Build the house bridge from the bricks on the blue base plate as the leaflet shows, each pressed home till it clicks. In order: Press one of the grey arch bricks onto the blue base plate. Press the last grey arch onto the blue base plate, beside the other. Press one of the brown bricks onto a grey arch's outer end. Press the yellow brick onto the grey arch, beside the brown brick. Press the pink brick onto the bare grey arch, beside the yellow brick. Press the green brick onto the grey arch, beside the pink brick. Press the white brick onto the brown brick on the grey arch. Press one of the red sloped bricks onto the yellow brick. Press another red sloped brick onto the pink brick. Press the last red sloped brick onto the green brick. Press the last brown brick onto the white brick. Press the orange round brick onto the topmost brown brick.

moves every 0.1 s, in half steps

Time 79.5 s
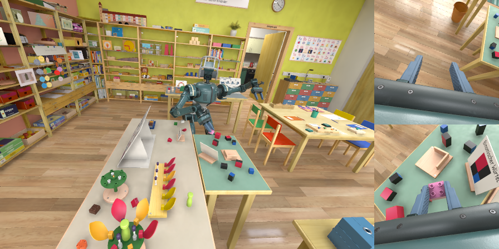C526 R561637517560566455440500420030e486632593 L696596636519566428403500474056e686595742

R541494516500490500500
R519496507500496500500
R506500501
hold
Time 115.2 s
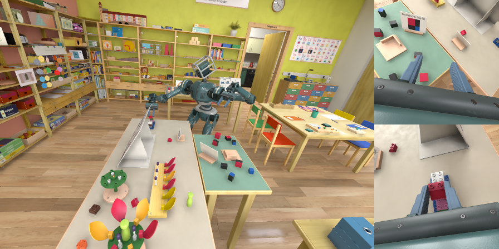C526 R428649591505567426400500493030e444635699 L580596560447566447429500571056e666595622

R496502500
hold
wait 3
R503500501
hold
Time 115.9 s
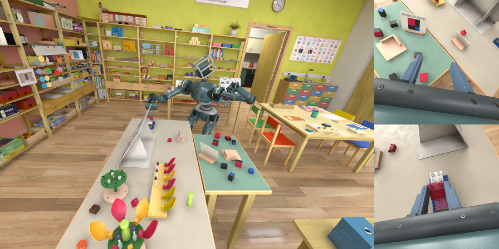C526 R428649591506567426400500493030e444635699 L580596560447566447429500571056e666595622

R500500500
hold
hold
R502506492
R503514486
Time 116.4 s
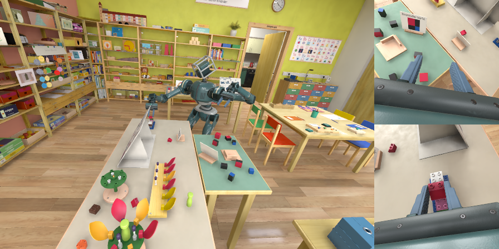C526 R428649590506567426400500493030e444635699 L580596560447566447429500571056e666595622

R501524487500502500500
R501530490
R498528494
R501520497
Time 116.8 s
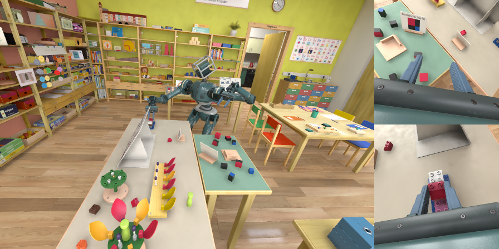C526 R428655588505567426400500493030e446637698 L580596560447566447429500571056e666595622

hold
R500502500
hold
hold
hold
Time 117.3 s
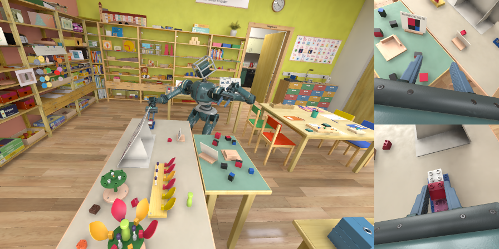C526 R428656588505567426400500493030e446637698 L580596560447566447429500571056e666595622

R501502497
hold
R499504498
R499508498
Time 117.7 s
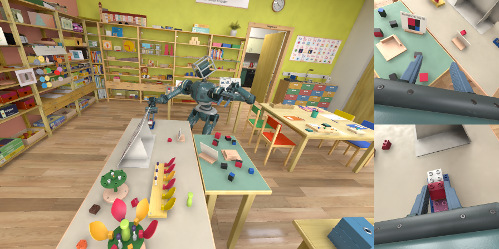C526 R428657587505567426400500493030e446637697 L580596560447566447429500571056e666595622

R500516500
R501524502503500501500
R499538503507500500500
R499546503
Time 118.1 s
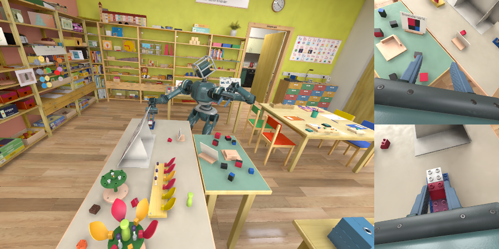C526 R428658587504567425400499493030e447637697 L580595560447566447429500571056e666595622

R499548503509500499500
R499548503
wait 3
R499548503512500497500
hold
hold
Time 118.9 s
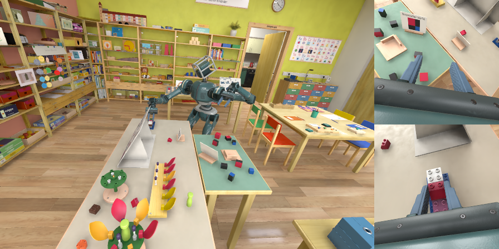C526 R428658587504566425400499493030e447638697 L580595560447566447429500571056e666595622

R501532502509500499500
R501520502504500500500
R502510499503500501500
R502502499500500500514
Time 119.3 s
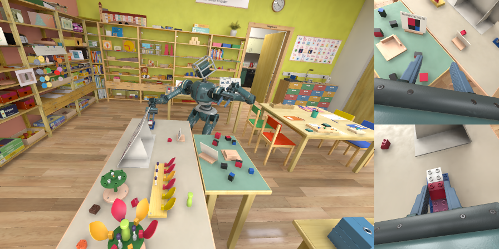C526 R428658587504566425400499493030e447638698 L580596560447566447429500571056e666595622

hold
R500500500
hold
hold
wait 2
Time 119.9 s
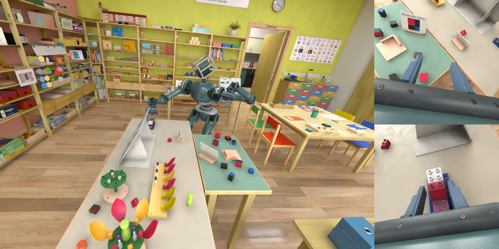C526 R428658587504566425400499493044e447638698 L580596560447566447429500571056e666595622

R500484500
R501470502
R501464502502500499500
R500468500502500499460
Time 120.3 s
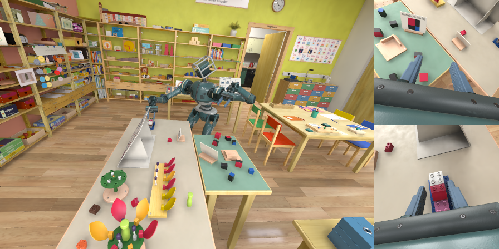C526 R428653587505566425400500493044e446636697 L580596560447566447429500571056e666595622

R501480490502500499460
R502494484500500500460
R501500487500500500467
hold
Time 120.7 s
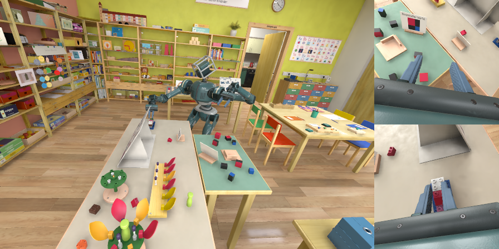C526 R429650585505567426400500494015e446633694 L580596560447566447429500571056e666595622

hold
hold
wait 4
R498500501
hold
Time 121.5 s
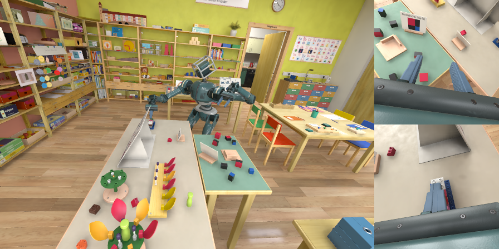C526 R428650585505567426400500494000e446633694 L580596560447566447429500571056e666595622

hold
hold
R500510500
R498518501
R500522500
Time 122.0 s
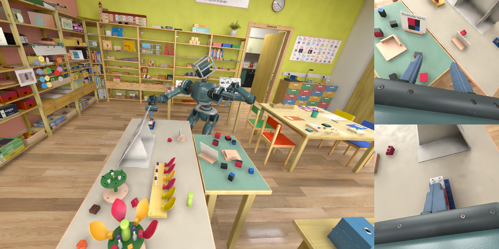C526 R428652585505567426400500494000e446634695 L580596560447566447429500571056e666595622

R499520498
R499520498e508512497
R500524500
R501534502
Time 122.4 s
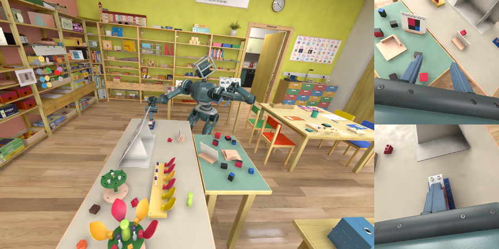C526 R428654585505566425400500494000e447636695 L580595560447566447429500571056e666595622

R501542502
R500544500
hold
hold
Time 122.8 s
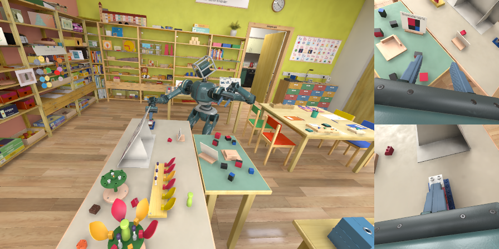C526 R428654585504564423400499494000e447637695 L580595560447566447429500571056e666595622

R501534502 L499514491503500498500
R501524502 L500530486504502495500
R501500502 L504554476508504490500
R502476503 L509572470511506488500
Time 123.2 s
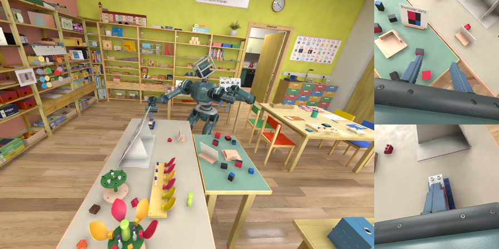C526 R428654585505566425400500494000e447636695 L581604556450571451431501572056e666595622

R500450512503502501500 L511582469511506488500
R498438530501504502500 L515578471510504486500
R493444555500508500500 L509558477509504487500
R490452573499512498500 L506536487506502494500
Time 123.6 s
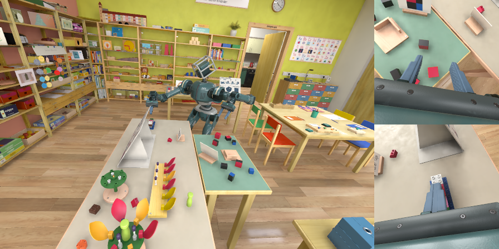C526 R427641594501567425400499498000e443633700 L583619551454579458434501575056e664595620

R489452586499514498500 L504518495
R490452592500514500500
R490454592500514500500e481496570 L500500500499500498500
R489454593500514500500e485494569
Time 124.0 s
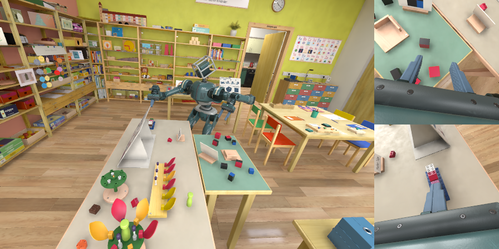C526 R425630614492566425400499510000e437632716 L583621550455579459434501575056e664595619

R489454593502516499500
R488454591501516497500
R486454592499514498500
R487454594500514500500
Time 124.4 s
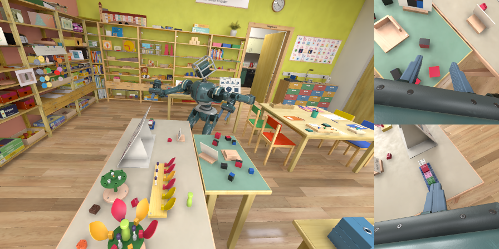C526 R422620634484566427402500521000e435628732 L583620550455579458434501575056e664595619

R489454593500514500500
R488452591500514500500
R488454591500516500500
R489456593499516498500
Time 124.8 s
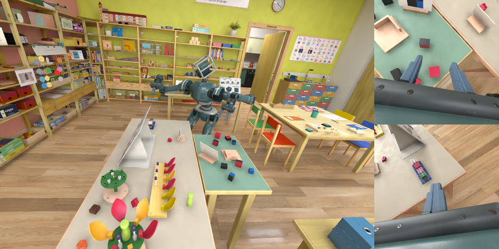C526 R420610652476566429405499531000e435621749 L583620550455579458434501575056e664595619

R488456591499514498500e520456582
R488456589502514499500e521468565
R490458585502514499500e517498537
R493460581500514500500
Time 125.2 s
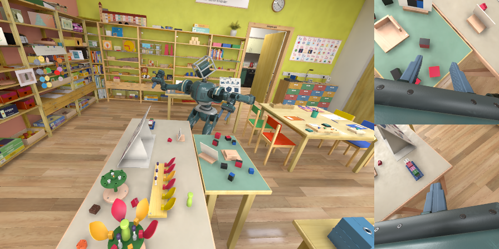C526 R417599673468566432410500543000e439615764 L584620550455579458434501575056e664595619

R494472564500510500500
R494482542500506500500
R496492519
hold
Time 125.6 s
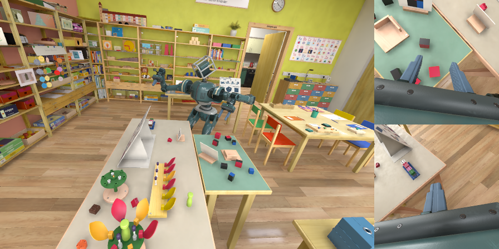C526 R417595681465565433411499546000e440619764 L583620550455579458434502575056e664595619

hold
hold
B500502495
B500506486
B501511476
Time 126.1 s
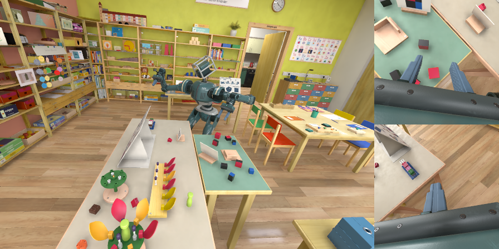C526 R417595683464565434412499548000e442619765 L581620549454579459435502576056e664595617

B501516466
R500500500 B501520456
B502523447
B502526440
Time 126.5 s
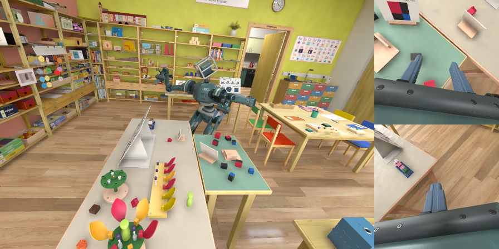C526 R422595697455565439419499559000e457619775 L567620542449579466446502584056e657595598

B502529434
B503531429
B504533426
B504534423
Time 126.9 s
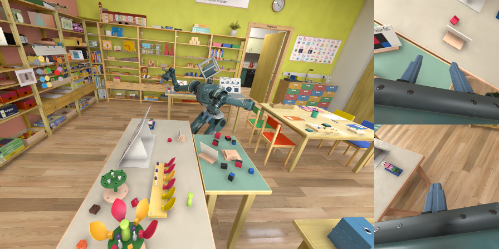C526 R433595717443565450434500575000e484619786 L541620535443579477465502594056e642595570

B503534423
B503534424
B503533426
B503531430
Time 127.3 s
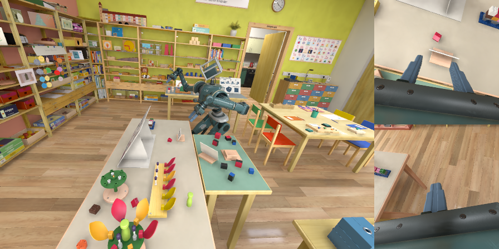C526 R448595734434565463451500587000e516619791 L516620533440579490485501599056e618595544

B503528435
B502525441
B502522449
B501519457
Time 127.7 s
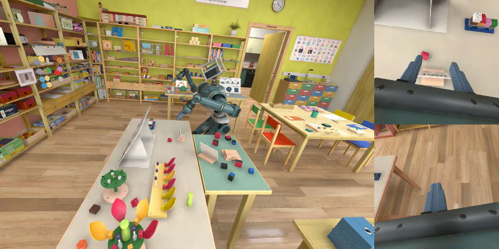C526 R466595748428565478471499596000e541619789 L490620538439579503507501600056e596595528

B501515466
B500511476
B500506486
hold
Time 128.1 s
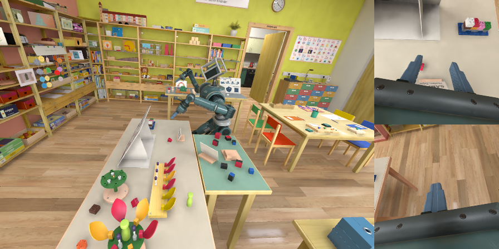C526 R474595752426565484478499598000e552619787 L481621540439579508515501599056e586595523

hold
hold
hold
hold
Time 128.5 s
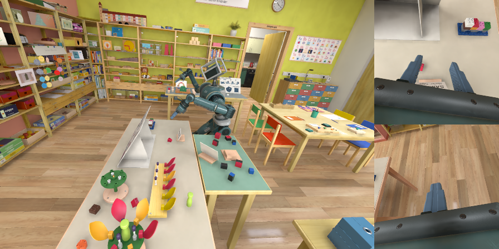C526 R474595752426565484478499598000e552619788 L481620541439579508515502599056e586595523

L498512497501500497500
L496530491498502494500
L495554482497504488500
L494574476498506482500
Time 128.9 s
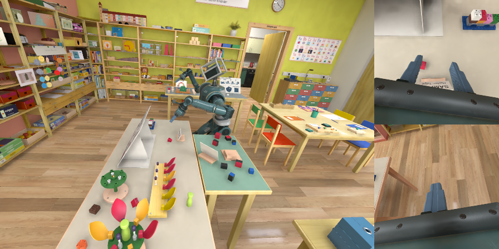C526 R474595752426565484478499598000e552619788 L480629538445583508517502599056e584596523

L492586469497506481500
L493592467497506481500
L494586468497504481500
L493578471498504482500
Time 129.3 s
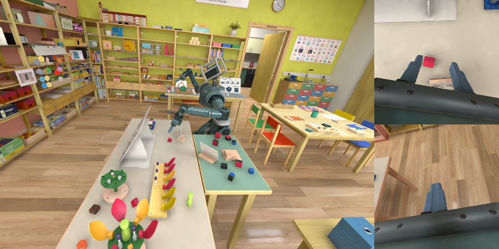C526 R474595752426565484478499598000e552619788 L478649531459591509521500598056e577600522

L496558479499504487500
L499536487497502492500
L498516494
hold
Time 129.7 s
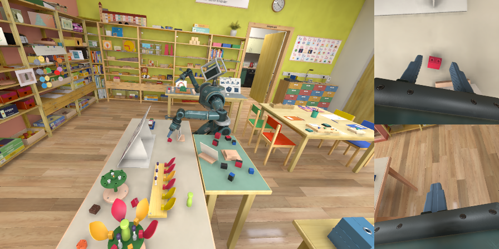C526 R474595752426565484478499598000e552619788 L477656528463593508523500597056e573603522

L500500500500500500500
hold
L500502500500500500494
L500514500
L503528501500498500492
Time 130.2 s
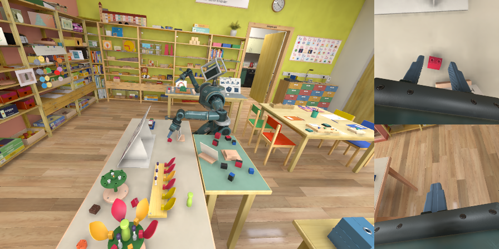C526 R474595752426565484478499598000e552619788 L477658528463593508523500597046e573603522

L503542498
L503548498
L500536500
L500520500
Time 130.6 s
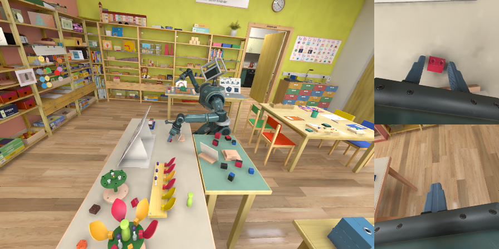C526 R474595752426565484478499598000e552619788 L478666528463593508522500598046e572604522

hold
hold
L500500500500500500460
L500500500500500500460
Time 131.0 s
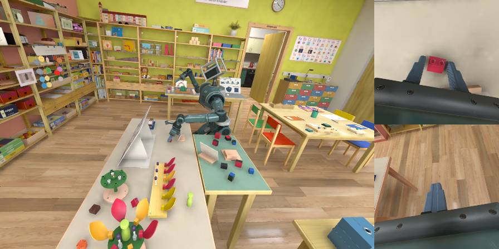C526 R474595752426565484478499598000e552619788 L478667528463593508522500598044e572604522

L500500500499500498460
L500500500499500498465
hold
hold
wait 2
